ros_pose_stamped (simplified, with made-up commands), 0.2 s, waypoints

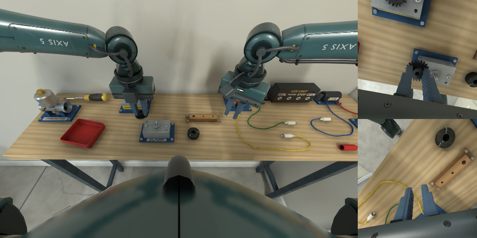R 406 -167 1009, 1 0 -100, 58 81 0, 17. L 424 127 996, 0 0 -100, -1 -100 0, 19. Base. Head 0 50. Camera 106 0 1335, 64 0 -77, 0 -100 0
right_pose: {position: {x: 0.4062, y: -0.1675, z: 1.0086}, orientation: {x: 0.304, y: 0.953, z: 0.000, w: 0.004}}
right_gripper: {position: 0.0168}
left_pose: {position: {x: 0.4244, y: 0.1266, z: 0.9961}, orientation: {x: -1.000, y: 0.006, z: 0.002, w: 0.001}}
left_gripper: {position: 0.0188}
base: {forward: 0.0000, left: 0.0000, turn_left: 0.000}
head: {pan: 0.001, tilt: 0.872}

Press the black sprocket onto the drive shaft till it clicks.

right_pose: {position: {x: 0.4062, y: -0.1676, z: 1.0086}, orientation: {x: 0.303, y: 0.953, z: 0.001, w: -0.001}}
left_pose: {position: {x: 0.4052, y: 0.0793, z: 0.9882}, orientation: {x: -1.000, y: 0.008, z: 0.003, w: -0.002}}
left_gripper: {position: 0.0000}
base: {forward: 0.0006, left: 0.0005, turn_left: -0.001}
